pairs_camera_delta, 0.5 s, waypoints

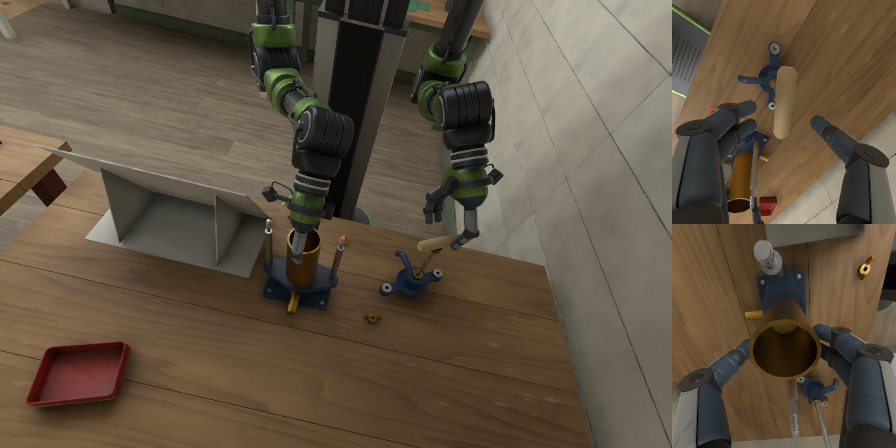R -66 38 661, -14 60 79, 22 -76 62, 62, tips 0 -40 145, 12 39 146, -12 39 147. L 221 11 652, -9 72 69, 35 67 -66, 59, tips 0 38 145, 12 -38 146, -12 -38 147. Base. Camera 742, 14 -60 -79

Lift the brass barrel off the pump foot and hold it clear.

R: position x=+0 y=-1 z=-2 rotation rx=+0.0 ry=+0.0 rz=+0.0 grip=-16 thumb thumb_x=+0 thumb_y=+28 thumb_z=-7 index index_x=+0 index_y=-23 index_z=-4 middle middle_x=+0 middle_y=-23 middle_z=-5 | L: position x=-25 y=-9 z=+3 rotation rx=+0.8 ry=-0.4 rz=-0.2 grip=+1 thumb thumb_x=+0 thumb_y=+0 thumb_z=+0 middle middle_x=+0 middle_y=+0 middle_z=+0 | base forward=+0 left=+0 turn_left=+0.0
